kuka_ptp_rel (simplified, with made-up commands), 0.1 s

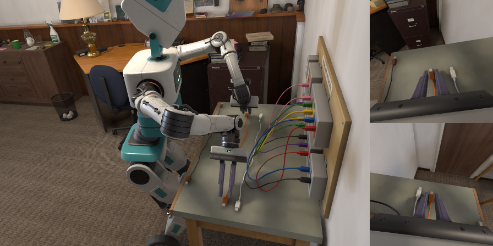R joints 113 60 -136 121 -108 102 -20, 335 -464 35, -14 -66 -74, -98 21 0, 22. L joints 107 -5 -127 84 -83 94 -22, 467 125 35, 15 65 -74, 97 -22 0, 22. Torso joints 288. Base. Camera 336 -1166 769, -14 84 -52, 99 9 -11

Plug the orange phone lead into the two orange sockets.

R: PTP_REL {A1 -0.64, A2 -0.07, A3 -0.18, A4 -0.27, A5 -0.40, A6 -0.69, A7 0.16}
L: PTP_REL {A1 -0.63, A2 -0.19, A3 -0.32, A4 -0.24, A5 -0.33, A6 -0.36, A7 0.26}
